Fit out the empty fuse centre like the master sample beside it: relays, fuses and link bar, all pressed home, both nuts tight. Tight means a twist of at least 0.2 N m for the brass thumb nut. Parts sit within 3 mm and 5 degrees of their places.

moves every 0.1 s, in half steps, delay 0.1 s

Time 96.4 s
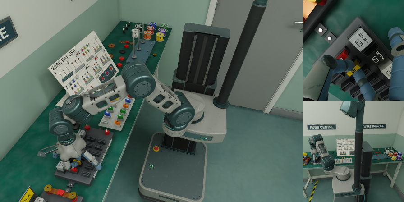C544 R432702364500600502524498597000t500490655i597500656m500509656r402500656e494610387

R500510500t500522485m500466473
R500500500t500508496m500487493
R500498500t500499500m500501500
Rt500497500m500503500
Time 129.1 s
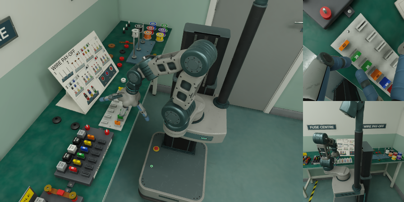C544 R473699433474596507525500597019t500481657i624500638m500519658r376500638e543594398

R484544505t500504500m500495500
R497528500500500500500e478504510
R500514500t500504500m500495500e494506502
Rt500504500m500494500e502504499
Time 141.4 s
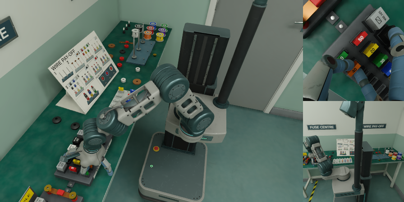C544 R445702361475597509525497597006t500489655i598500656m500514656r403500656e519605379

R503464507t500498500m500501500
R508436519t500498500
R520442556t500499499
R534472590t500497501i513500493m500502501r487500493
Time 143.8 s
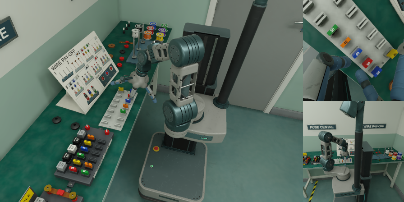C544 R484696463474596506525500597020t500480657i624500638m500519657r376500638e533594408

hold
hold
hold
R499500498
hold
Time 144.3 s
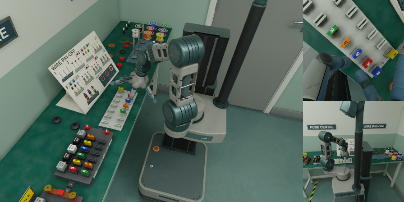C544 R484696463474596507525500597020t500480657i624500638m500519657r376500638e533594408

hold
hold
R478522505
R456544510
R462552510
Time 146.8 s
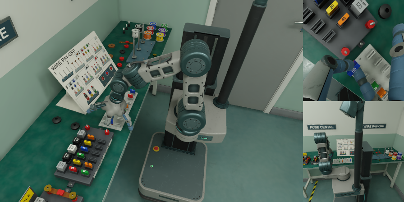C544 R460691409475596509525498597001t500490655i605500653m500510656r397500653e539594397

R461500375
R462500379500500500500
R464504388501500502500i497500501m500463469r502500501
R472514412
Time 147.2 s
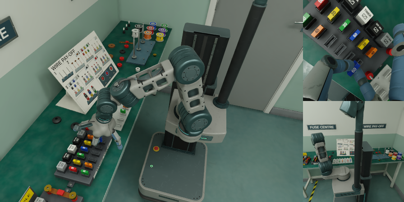C544 R451691383475596509525497597001t500490655i606500652m500510656r401500655e531597390

R482522440i495500502
R489518470i495500503
R495510491
hold
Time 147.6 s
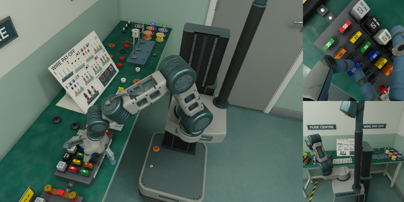C544 R447695369475596510525496597001t500490655i601500654m500510656r403500656e524601384

hold
hold
R500506500502500499500t500525482i501500499m500460464
R498512501502500496500t500527480m500457460
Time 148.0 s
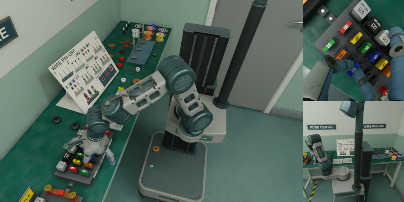C544 R447695369475596510525497597001t500490655i598500656m500510656r403500656e524601384

R498518501m500457459
R500520503i498500501
R501522502i498500501
R500522500
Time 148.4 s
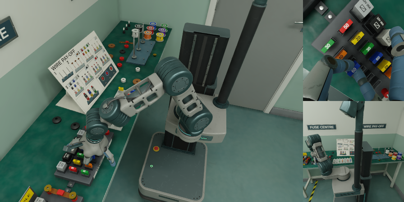C544 R447698369476597511525495597001t500490655i599500655m500509656r403500656e522602383

R500516500
hold
hold
hold
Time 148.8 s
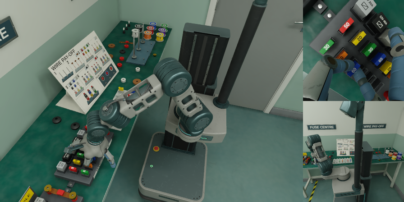C544 R447701369476596511525496597001t500490655i598500656m500509656r403500656e521602383

R502512499
R502520499
R502524499
R502528499
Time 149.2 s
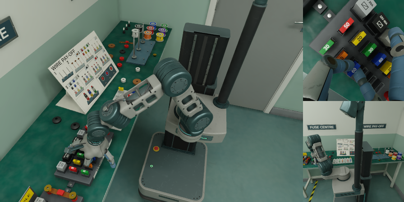C544 R447701369475596511525496597001t500490655i598500656m500509656r403500656e521602383

Rt500528479m500458460
hold
hold
R502508499t500515491m500475483
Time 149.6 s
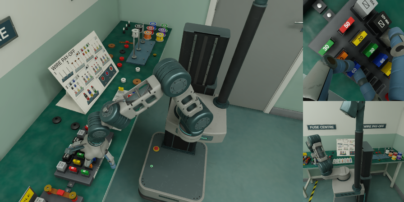C544 R447702369475596510525496597000t500490655i598500656m500510656r403500656e520603382

R502500499t500499500m500499500
R500498500t500498500m500502500
R500498500t500496500m500503500
hold
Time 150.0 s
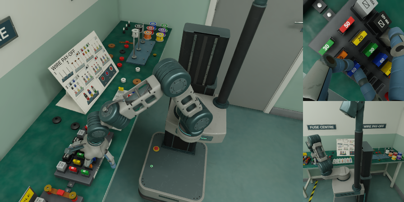C544 R447702369476597510525496597006t500488655i598500656m500512657r403500656e520603383

R500494500t500500499m500499499
R503462503t500497500m500502499
R506430513
R519428549t500498501i503500498m500504500r497500498
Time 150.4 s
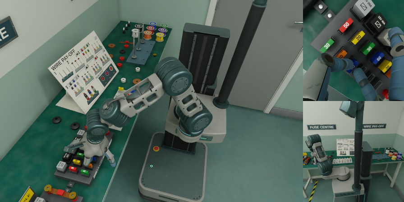C544 R447697369476597511525496597009t500485654i598500656m500513656r403500656e522602383

R531452586t500498502i514500492m500504501r486500492
R541482608500500500500t500498502i518500490m500504501r485500491
R545500616t500498501i517500489m500503501r485500491
R544510618500500500500t500498501i514500490m500502501r485500489
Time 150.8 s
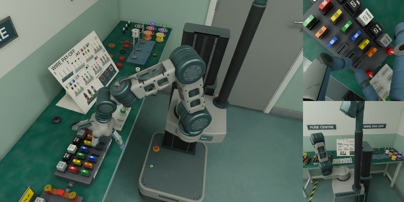C544 R454689387475596510525496597016t500483656i611500648m500518656r391500649e533596391

R544510618r488500491
R544510618497500500500i506500494
R546510617r496500496
R546512620r498500498
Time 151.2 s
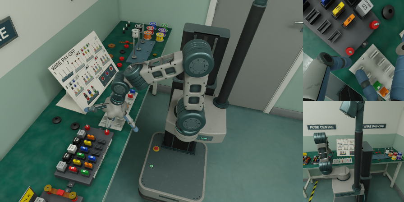C544 R463691412475596508524498597019t500481657i622500640m500519657r378500639e542594397

R544510618
R544510618500502500500i501500499
R544510618
R547510619500500500500e467500526
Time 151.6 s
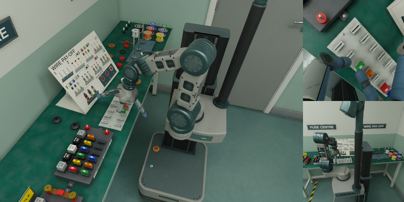C544 R473693437475596508525499597019t500481657i623500639m500519657r376500638e543593399

R546510617e462502539
R545510613498500501500e459504548
R540510607
R533508589
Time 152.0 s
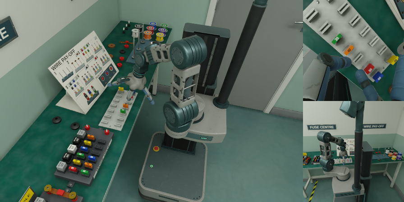C544 R482695461474596507524500597019t500481657i624500638m500519657r376500638e535593406

R526506567e467502539
R515502537
hold
hold
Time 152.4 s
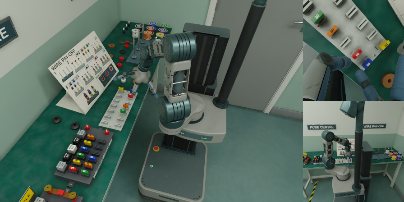C544 R486696473474596507524500597019t500481657i624500638m500519657r376500638e529594414

R500500500
R498502501499500498500
hold
hold
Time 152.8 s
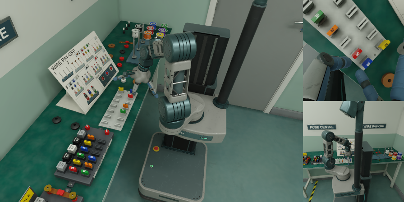C544 R487696473474596506524500597019t500481657i624500638m500519657r376500638e528594414

R475522504
R456544510
R462552507
R481544502t500504500m500495500
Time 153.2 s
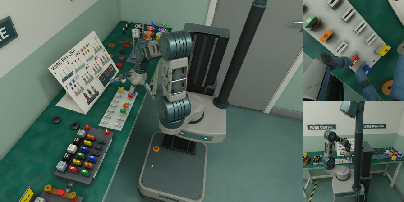C544 R481702474475597506524500597019t500481657i624500638m500519657r376500638e526595419

R497528500
R500514500t500504500m500495500
Rt500504500m500495500
Rt500504500m500495500
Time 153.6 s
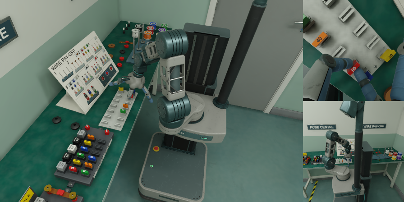C544 R480707474474596506524500597010t500485657i624500638m500514657r376500638e523596424

Rt500504500m500495500
R500494500t500504498m500493496r501500501
R499464498t500514491i497500502m500477485r504500504
R497432490t500523484i494500505m500465472r506500505
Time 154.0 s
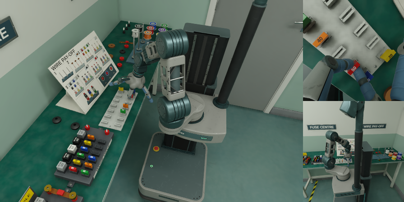C544 R480706474474596506524500597005t500488657i624500638m500512658r376500638e523596423

R489422460t500525482i493500506m500463469r507500506
R476434429i493500505r507500505
R468462403502500499500i493500505r507500505
R465486390i493500505r507500505
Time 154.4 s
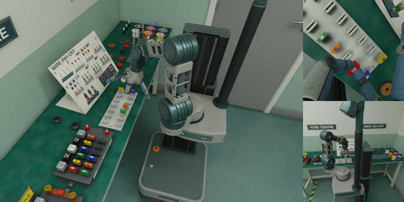C544 R476692464474596507525500597001t500490656i616500645m500510656r384500645e529594411

R463500384i493500505r507500505
R463502384t500523484i493500505r507500505
R464500385501500502500i493500504r507500504
R464500385i493500504r507500504
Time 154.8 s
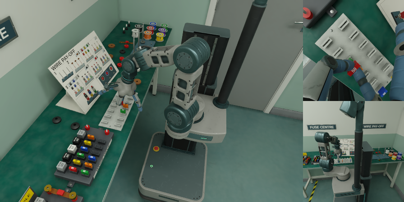C544 R469691440475596508525499597001t500490656i608500651m500510656r392500651e538593402

R463500384i493500504r507500504
R463500384500500500500i493500503r507500503
R463500384502500499500
R464500385
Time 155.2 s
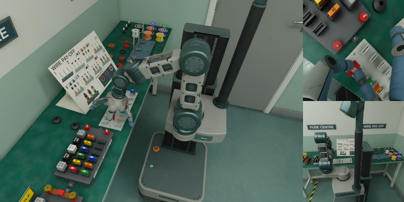C544 R461691416475596509525498597001t500490656i600500655m500510656r401500655e540594399

R464500385
R464500385501500502500
R465502390
R468504400
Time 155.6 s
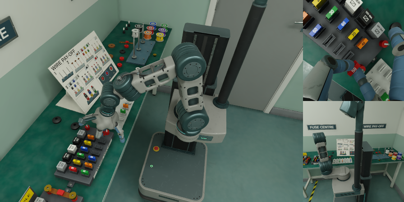C544 R453691392475596510526496597001t500490656i598500655m500510656r402500655e534595394

R475512425
R484520449
R490518475
R497510493
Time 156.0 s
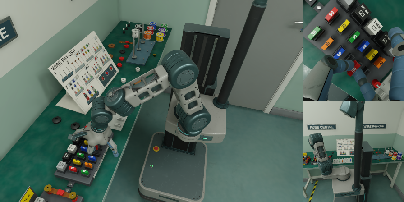C544 R449694377475596511526496597001t500490656i598500655m500510656r402500655e527598388

hold
hold
hold
hold
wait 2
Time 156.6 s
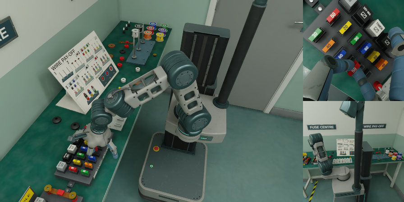C544 R448695377475596510525496597001t500490656i598500655m500510656r402500655e526599388

R501500502
hold
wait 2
R502508499t500527480i500500501m500458462r500500501
R502514499t500528479m500457460
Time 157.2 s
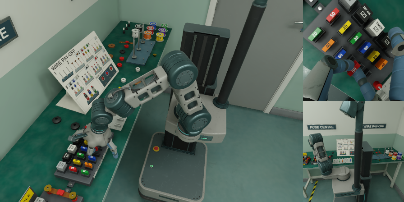C544 R449695377475596510525496597001t500490656i598500655m500510656r402500655e526599388

R500518500m500457459
R500520500
R500522500
R500522500
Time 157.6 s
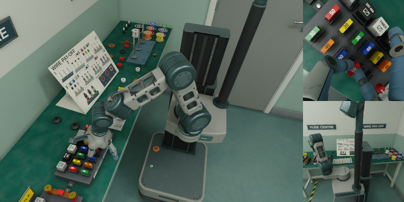C544 R449699377475596510525496597001t500490655i598500656m500510656r402500656e525599387

R500514500
hold
R502506499499500498500
hold
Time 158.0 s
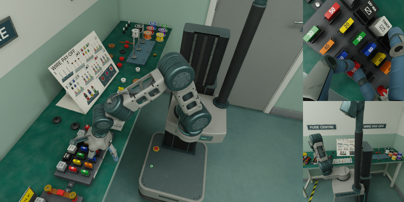C544 R449701377475596510525497597001t500490655i598500656m500510656r402500656e524600387

hold
R500512500
R500520500
R500524500
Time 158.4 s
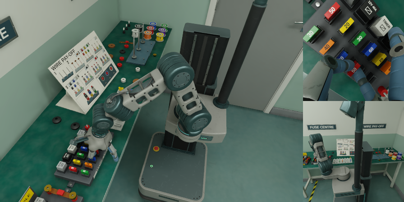C544 R449701377475596510525497597001t500490655i598500656m500510656r402500656e523600387

R502526499
hold
hold
R502510499t500522485m500466473
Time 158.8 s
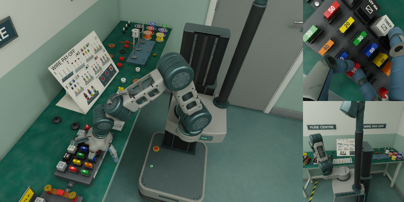C544 R449702377474596509526498597000t500490655i598500656m500510656r402500656e523600387

R502500499t500508496m500487493
R502498499t500499500m500501500
R500498500t500497500m500503500
R500500500t500497499m500503499
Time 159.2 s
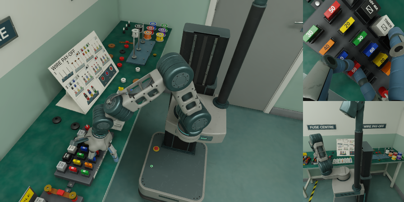C544 R449702377475596510525497597005t500488656i598500656m500512657r402500656e523600387

R500496500t500500499m500499499
R503462503t500496500m500502499
R506428513t500496501m500502500
R522430549i503500498m500504500r497500498
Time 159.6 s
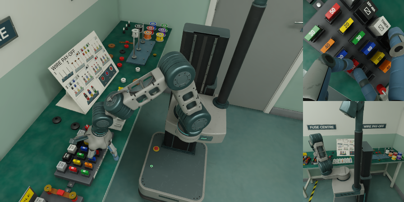C544 R449697377475596509525497597009t500486655i598500656m500514656r402500656e524599387

R538458585t500498501i514500492m500504501r486500492
R548488608500500500500t500498501i515500491m500504501r485500491
R552506615498500501500t500498502i516500489r484500489
R553516617i513500490m500502501r486500490
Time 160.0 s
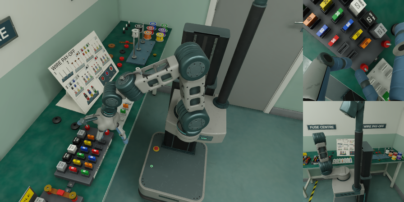C544 R457690395474596509525498597017t500482656i610500649m500518657r390500649e536595394

R553516617499500498500t500499501i511500491r489500491
R553516617t500499500r492500494
R552516615499500498500
R551516608i503500498r498500498
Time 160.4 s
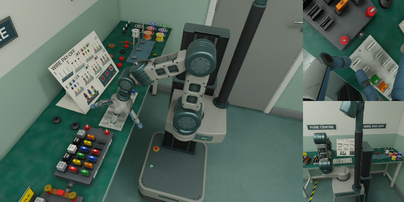C544 R468693420474596507524499597020t500481657i622500640m500519657r378500640e545593398

R546514602500500500500e491500505
R541512585e486498511
R533508566
R516504539
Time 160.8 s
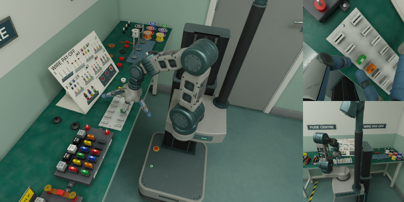C544 R478696439474596507524500597020t500480657i624500638m500519657r376500638e543593399

hold
hold
R500500500
hold
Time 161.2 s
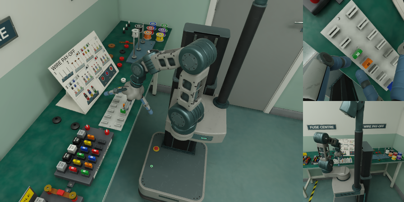C544 R479696442474596507524499597020t500480657i624500638m500519657r376500638e542593400

R487512503
R465534508
R459548510
R473550509
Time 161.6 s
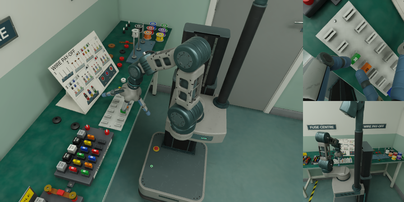C544 R474701443475596507524499597020t500480657i624500638m500519657r376500638e538593403

R491538502498500501500t500505500m500495500
R498520501
R498506501t500505500m500495500
Rt500505500m500495500
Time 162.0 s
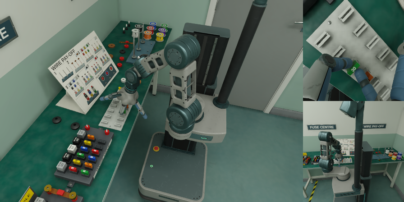C544 R472707444474596506524500597012t500485657i624500638m500516658r376500638e531595408

Rt500505500m500495500
Rt500505500m500495500
R502482499t500505497m500491495
R500446497t500515490i497500503m500476484r503500503
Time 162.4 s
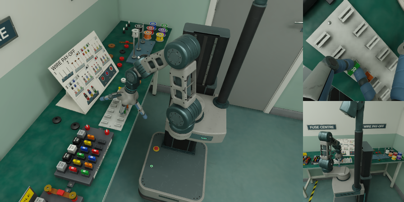C544 R472707444474596506524500597006t500488658i624500638m500513659r376500638e530595408

R492424478t500523483i494500506m500463471r506500505
R480426447502500499500t500525482i493500506m500462469r507500506
R469448417i492500506r507500506
R461474398502500499500i493500506r507500505
